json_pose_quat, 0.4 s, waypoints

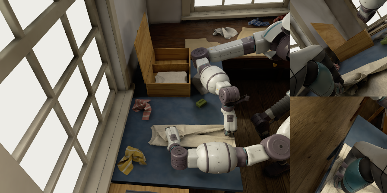R 571 120 31, -14 -31 -94, 36 87 -34, 0, tips 19 49 153, 27 61 154, 6 60 154. L 909 73 58, -3 -57 -82, 4 82 -57, 0, tips 18 -45 153, 27 -60 154, 6 -61 154. Base. Camera 1153 883 1156, -12 -73 -67, -96 26 -11
{"right": {"position": [0.571, 0.120, 0.031], "rotation": [0.040, -0.194, -0.965, 0.170], "gripper": 0.000, "thumb": [0.019, 0.049, 0.153], "index": [0.027, 0.061, 0.154], "middle": [0.006, 0.060, 0.154]}, "left": {"position": [0.909, 0.073, 0.058], "rotation": [0.009, -0.023, -0.954, 0.299], "gripper": 0.000, "thumb": [0.018, -0.045, 0.153], "index": [0.027, -0.060, 0.154], "middle": [0.006, -0.061, 0.154]}, "base": [0.000, 0.000, 0.000]}

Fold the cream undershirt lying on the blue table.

{"right": {"position": [0.570, 0.119, 0.030], "thumb": [0.024, 0.076, 0.142], "index": [0.029, 0.043, 0.146], "middle": [0.007, 0.051, 0.150]}, "left": {"position": [0.902, 0.055, 0.058], "rotation": [0.012, -0.035, -0.953, 0.299], "thumb": [0.024, -0.074, 0.143], "index": [0.029, -0.044, 0.147], "middle": [0.007, -0.054, 0.150]}}
